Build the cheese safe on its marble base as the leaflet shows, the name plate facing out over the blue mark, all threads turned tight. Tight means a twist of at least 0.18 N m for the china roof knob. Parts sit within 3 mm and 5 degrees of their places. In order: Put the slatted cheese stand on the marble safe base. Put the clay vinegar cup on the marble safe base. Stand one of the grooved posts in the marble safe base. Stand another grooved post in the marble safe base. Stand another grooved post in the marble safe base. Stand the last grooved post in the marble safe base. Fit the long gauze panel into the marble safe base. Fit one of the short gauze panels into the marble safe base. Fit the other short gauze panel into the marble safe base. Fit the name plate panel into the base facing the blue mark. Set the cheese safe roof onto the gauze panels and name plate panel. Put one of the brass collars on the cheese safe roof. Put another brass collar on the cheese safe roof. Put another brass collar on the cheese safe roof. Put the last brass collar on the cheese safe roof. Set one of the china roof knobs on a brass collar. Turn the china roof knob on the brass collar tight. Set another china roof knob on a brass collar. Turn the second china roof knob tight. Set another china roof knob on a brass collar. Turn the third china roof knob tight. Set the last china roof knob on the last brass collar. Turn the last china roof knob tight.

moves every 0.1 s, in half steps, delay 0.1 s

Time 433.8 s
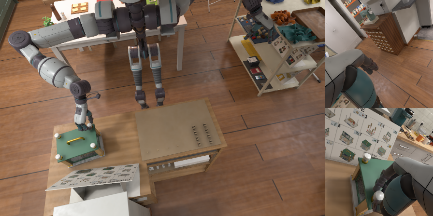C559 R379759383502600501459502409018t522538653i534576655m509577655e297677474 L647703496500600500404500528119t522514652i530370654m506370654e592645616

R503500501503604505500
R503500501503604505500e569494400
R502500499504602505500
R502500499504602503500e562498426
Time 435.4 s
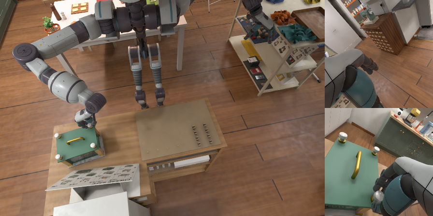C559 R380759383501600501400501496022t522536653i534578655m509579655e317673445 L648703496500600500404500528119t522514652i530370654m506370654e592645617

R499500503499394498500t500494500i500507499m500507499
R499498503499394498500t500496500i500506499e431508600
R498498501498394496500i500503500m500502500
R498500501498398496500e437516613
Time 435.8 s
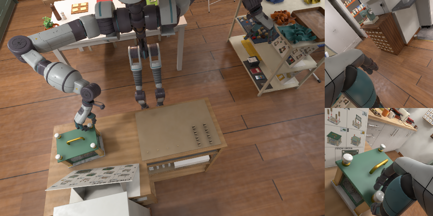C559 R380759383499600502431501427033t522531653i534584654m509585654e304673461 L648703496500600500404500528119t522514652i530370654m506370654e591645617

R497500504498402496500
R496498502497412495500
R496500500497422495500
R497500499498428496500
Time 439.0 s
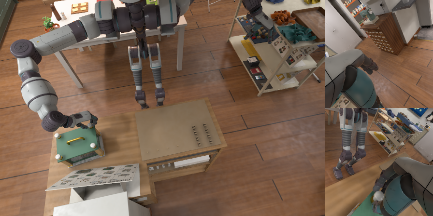C559 R379759383500600500580500560020t521536653i534576655m509578655e307677456 L648703496500600500404500528119t522514652i530370654m506370654e592645617

R497502499499568498500t502512497i498495498m500494497
R498500501499590498500t502514496i499493498m500493497e450502584
R498500501497596499500i499492498
R501500502497592499500t501512497
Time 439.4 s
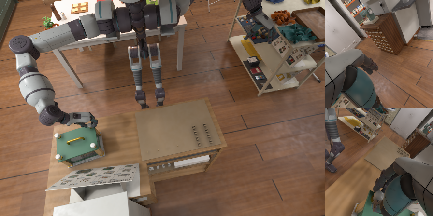C559 R379759383499600501598501517018t522538653i534577655m509578654e300677467 L648703496500600500404500528119t522514652i530370654m506370654e592645616

R501500502499584498500
R500500500499572498500e475500559
R500500500497566499500
R500500500497564499500
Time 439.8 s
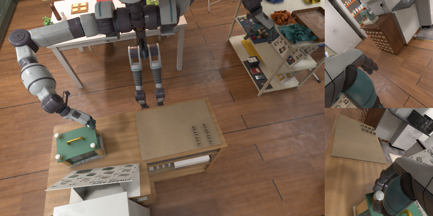C559 R379759383499600502591502458018t521538653i534576655m509577654e294678481 L648703496500600500404500528119t522514652i530370654m506370654e592645617

R501500502498562501500
R501500502498560501500
R501500502498560501500
R501500502498562501500
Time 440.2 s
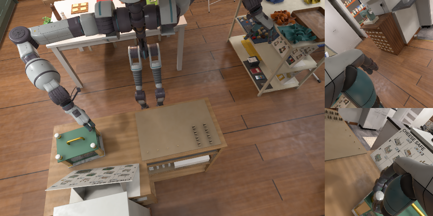C559 R379759383499600502562502422018t521538653i534576655m509577654e291679488 L648703496500600500404500528119t522514652i530370654m506370654e592645617

R501500502498562501500
R500500500498564501500
R500500500499572503500
R502500499499578503500e520490446
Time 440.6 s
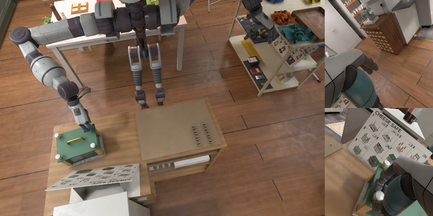C559 R379759383501600501521501402018t521538653i534576655m509577654e292679487 L648703496500600500404500528119t522514652i530370654m506370654e592645616

R502500499499584503500
R502500499502594504500e540480407
R502500499502600504500
R502500499503602505500
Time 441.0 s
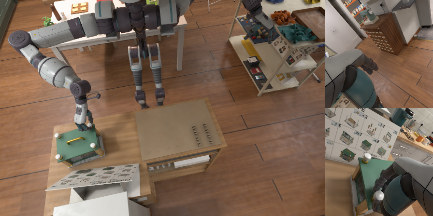C559 R379759383502600501460502409018t521538653i534576655m509577654e297677474 L647703496500600500404500528119t522514652i530370654m506370654e592645616

R502500499503604505500t503513497e568492392
R502500499503604505500
R502500499504604505500e566500412
R502500499504602503500e560498427
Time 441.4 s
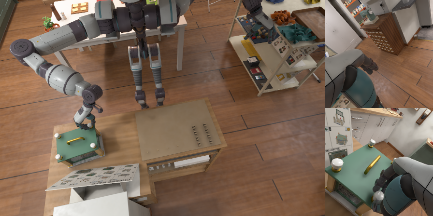C559 R379759383502600500408502461018t521537653i534575655m509577654e309676453 L648703496500600500404500528119t522514652i530370654m506370654e592645617

R502500499504582503500e551482444
R502498499504544503500
hold
hold
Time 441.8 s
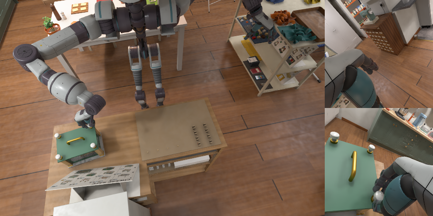C559 R379759383501600500401501517018t521538653i534575655m509577654e318674443 L648703495500600500404500528119t522514652i530370654m506370654e592645617

R502500499503500501500t503511497i498494498m499494498
Rt502509498i498495499m499495499
hold
R501500502m500495498
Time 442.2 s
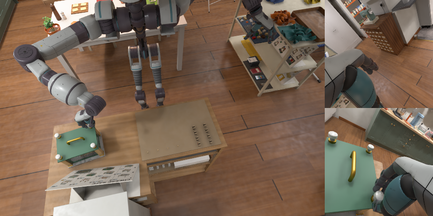C559 R379759383501600501402501518018t521538653i534576655m509577655e319674442 L647703496500600500404500528119t522514652i530370654m506370654e592645617

R501500502i499494498
Rt502510497m500494498
Rt502509497m500495498
hold
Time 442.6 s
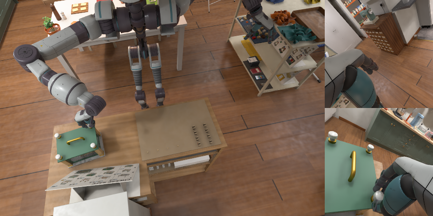C559 R379759383501600501402501518018t522538653i534576655m509577655e319674442 L647703496500600500404500528119t522514652i530370654m506370654e592645616

Rt501509498
Rt501510498
Rt501511497i499493498m500495498
Rt501508498i499495499m500496499
Rt500502500i500499500m500499500
R502498499500496500500t500499500i500501500m500501500
R502500499500488500500
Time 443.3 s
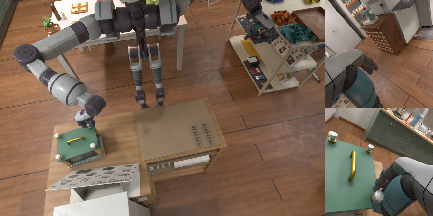C559 R379759383501600501402500518019t522537653i534577655m509577655e319674442 L647703496500600500404500528119t522514652i530370654m506370654e592645617

R500500500500472500500t500499500i500501500
R500500500499440498500t500498500m500501500e471488532
R500500500499410498500t500496500i499503500m500503500
R498500501499396498500t500494500i499508499m500507499e440492573
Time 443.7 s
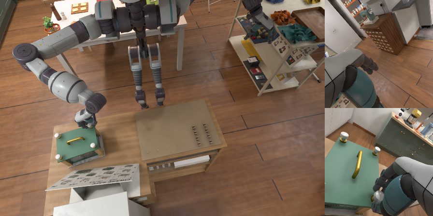C559 R380759383501600502400501494022t522536653i534579655m509579655e316673445 L648703496500600500404500528119t522514652i530370654m506370654e592645617

R499500503497394499500t500496500i499507499m500507499
R499498503496394497500i500503499m500504499e432506602
R497498504498396496500
R496498502498398496500m500499500
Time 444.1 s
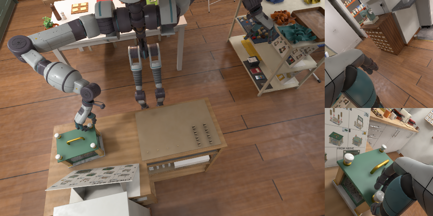C559 R380759383499600502433501426034t522531653i533586654m509586654e304673462 L648703496500600500404500528119t522514652i530370654m506370654e592645617

R496500502498404496500
R496500502498414496500e463516584
R497500499497424495500
R497500499499430494500
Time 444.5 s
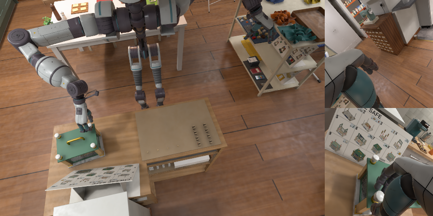C559 R379759384498600502497502400034t522531653i533585654m509585654e294676481 L647703496500600500404500528119t522514652i530370654m506370654e592645617

R497502499500434496500
R497500499501438497500
R497500499501442497500
R497502499501444497500
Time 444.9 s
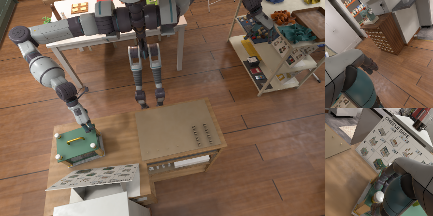C559 R379759384498600501546502411034t522531653i533585654m509585654e291678488 L647703496500600500404500528119t522514652i530370654m506370654e592645617

R496502497501442497500
R498500496503442496500
R499500498503442496500
R500500500501438497500
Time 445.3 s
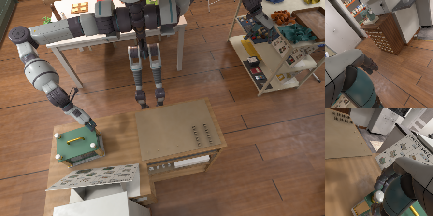C559 R379759383498600500579501438034t522531653i533585654m509585654e292678486 L648703496500600500404500528119t522514652i530370654m506370654e592645616

R500500500502432499500
R499498498504428500500
R499500498504416500500e536492423
R502502499504404500500
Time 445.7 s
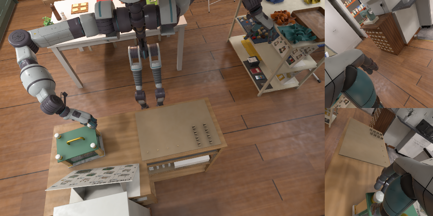C559 R379759383499600499598501483034t522531653i533585654m509585654e295678477 L647703496500600500404500528119t522514652i530370654m506370654e592645616

R502500499504396500500e555492402
R502502499504396500500
R503498496503428501500
hold
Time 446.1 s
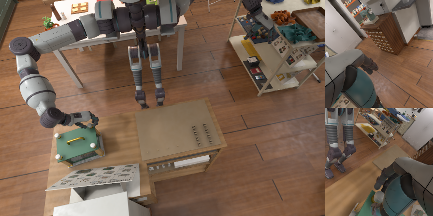C559 R379759383501600498585500553034t522531653i533585654m509585654e305677459 L647703496500600500404500528119t522514652i530370654m506370654e592645616

hold
R499498503503500501500
hold
Rt500501500i500501500
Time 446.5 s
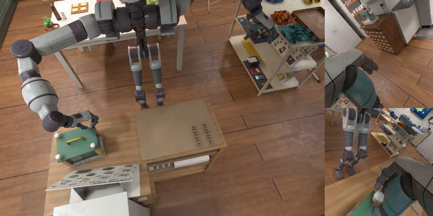C559 R379759383500600500577500564034t522531653i533585654m509585654e308677455 L647703496500600500404500528119t522514652i530370654m506370654e592645616

Rt500504500i500497500m500496500
R499500498500502500500t500505500
R497498499m500496500
R498498501500502500500t499504500i500497500m500496500
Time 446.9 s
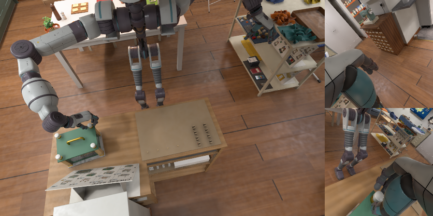C559 R379759383500600500577500563028t522534653i533583654m509582654e308677455 L648703496500600500404500528119t522514652i530370654m506370654e592645616

R500498500500506500500t499503500i500497500m501496500
R500500500500510500500t500504500i500497500m501496500e495494507
R500500500500522500500t500499500i500497500m500501500e488494517
R501500502500538500500i500497501m500501500
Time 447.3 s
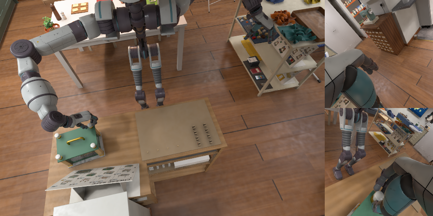C559 R379759383500600500580500560022t521537653i533579654m509579655e307677456 L647703496500600500404500528119t522514652i530370654m506370654e592645616

R501500502500560500500i500496501
R499502503500582500500t501509498i500499499m500496499e454504575
R498500501497592499500t502519495i499495497m499491497
R498500501497592499500t503528491i498490496m499488495
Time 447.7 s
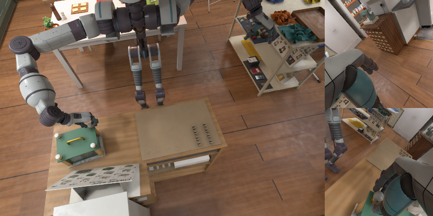C559 R379759383499600501598501522021t521536653i534576655m509579654e301677466 L648703496500600500404500528119t522514652i530370654m506370654e592645616

R501498502497586499500i498488496m499488495e464502577
R503498501497576499500m499487495
R502498499497570499500
R502498499497566499500
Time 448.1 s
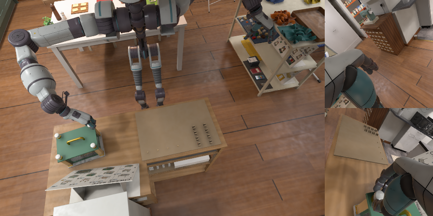C559 R379759383498600501592502461017t521539653i534577654m509578654e294677481 L647703496500600500404500528119t522514652i530370654m506370654e592645617

R502498499497562499500m500488495
R502498499497560499500
R502498499497560499500
R502498499498560501500
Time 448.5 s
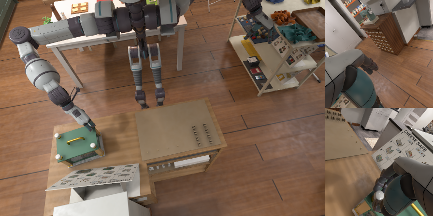C559 R379759383499600501564502423017t521539653i534576654m509577654e291679488 L647703496500600500404500528119t522514652i530370654m506370654e592645617

R502498499498562501500e502516499
R502498499498566501500
R502498499499572503500
R501498497499568503500
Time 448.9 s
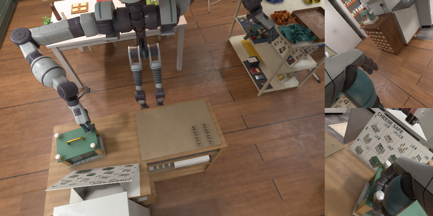C559 R379759384500600501524501403017t520539653i534576654m509578654e291681488 L647703496500600500404500528119t522514652i530370654m506370654e592645616

R501498497499542503500
R499498498499516503500
Rt508525491i498492497m499486494
hold
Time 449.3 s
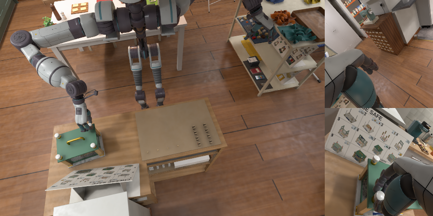C559 R380759383500600501492501400017t517539653i534575654m509579654e293682483 L648703496500600500404500528119t522514652i530370654m506370654e592645616

R496498497500510500500
R499498498502544499500
R499498498503574501500
R499498498502562504500
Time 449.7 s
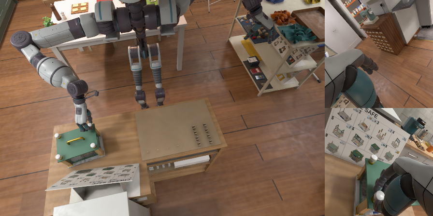C559 R380759383501600501479501402017t518539652i534576654m509579654e294682480 L647703496500600500404500528119t522514652i530370654m506370654e592645616

R499498498500528504500
Rt511525492
R496498502501502502500
R496498500503504501500t513526492
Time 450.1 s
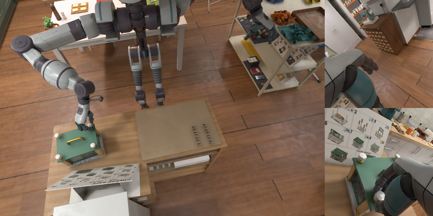C559 R380759383500600500454501411017t516539652i533574653m509579654e298682472 L648703495500600500404500528119t522514652i530370654m506370654e592645616

R497498499503538501500
R497498499501578502500e544498421
R499498498501568502500
R500498500502532504500
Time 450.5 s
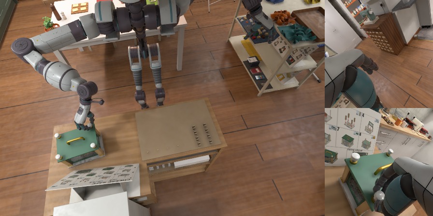C559 R380759383501600501432501427016t516540652i534575653m509578654e302682464 L647703496500600500404500528119t522514652i530370654m506370654e592645617

R498498501t516526492m499485494
hold
Rt514522493i498494498m498487494
Rt506509498i499497499m499494498
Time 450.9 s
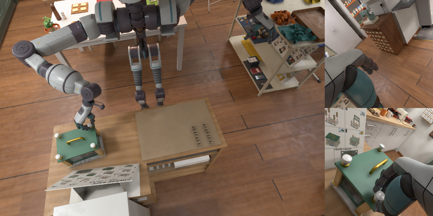C559 R380759383500600501423501436016t515540652i534574653m510579654e304682460 L647703496500600500404500528119t522514652i530370654m506370654e592645616

R498500501t499500500i499500500m500500499
Rt500499500i500501500m501501500
R496498502
R498480501t501500500i500501500m500501500
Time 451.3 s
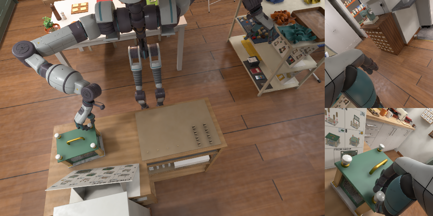C559 R380759383500600501423500436019t513538653i534575653m509580654e305682460 L648703496500600500404500528119t522514652i530370654m506370654e592645616

R500458500502500499500t501499500i500502500m500502500
R498434501502498499500t502493500i500507500m500506500
R495424503500494500500t505490500i500511501m500509500e489472519
R480422505500484500500t505488500i500513501m500510500
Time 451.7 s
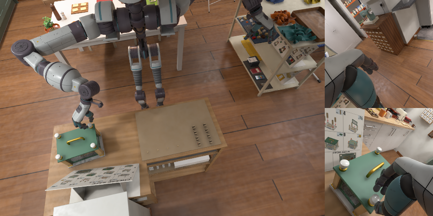C559 R379751383500600502423501436024t514536653i534579653m510583654e304680461 L647703496500600500404500528119t522514652i530370654m506370654e592645616

R461430510502470499500t504489500i500513500m499511500
R438450514502458499500t503490500i500512500m499510500
R426464518499452498500i500507500m500506500
R425478519497450499500m500502500
